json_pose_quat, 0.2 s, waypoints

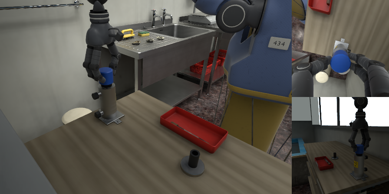R 501 -617 193, 0 1 -100, 99 -16 0, 44, tips 0 -35 177, 15 32 178, -15 31 178. Base. Camera 1025 -231 474, -79 -34 -51, -41 91 2
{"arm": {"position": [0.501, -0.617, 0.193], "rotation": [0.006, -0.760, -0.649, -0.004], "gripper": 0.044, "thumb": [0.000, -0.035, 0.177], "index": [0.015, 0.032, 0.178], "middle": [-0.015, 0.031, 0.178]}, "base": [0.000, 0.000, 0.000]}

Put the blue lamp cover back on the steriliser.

{"arm": {"position": [0.502, -0.616, 0.191], "rotation": [0.004, -0.743, -0.669, -0.007], "gripper": 0.047, "thumb": [0.000, -0.037, 0.176], "index": [0.015, 0.034, 0.178], "middle": [-0.015, 0.033, 0.178]}}
